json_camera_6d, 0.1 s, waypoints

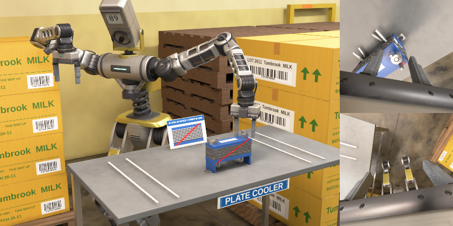R -442 -143 1903, 2 97 25, -85 -12 51, 110. L 302 84 1779, 2 97 25, 92 8 -39, 55. Base. Camera 658, -2 -97 -25
{"right": {"position": [-0.442, -0.143, 1.903], "rotation": [-0.521, 0.223, -0.824, -0.854, -0.115, 0.508], "gripper": 0.110}, "left": {"position": [0.302, 0.084, 1.779], "rotation": [0.394, -0.236, 0.888, 0.919, 0.084, -0.386], "gripper": 0.055}, "base": [0.000, 0.000, 0.000]}

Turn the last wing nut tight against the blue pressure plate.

{"right": {"position": [-0.442, -0.143, 1.903], "rotation": [-0.521, 0.223, -0.824, -0.853, -0.115, 0.508], "gripper": 0.110}, "left": {"position": [0.302, 0.085, 1.779], "rotation": [0.394, -0.236, 0.888, 0.919, 0.084, -0.386], "gripper": 0.008}, "base": [0.000, 0.000, 0.000]}
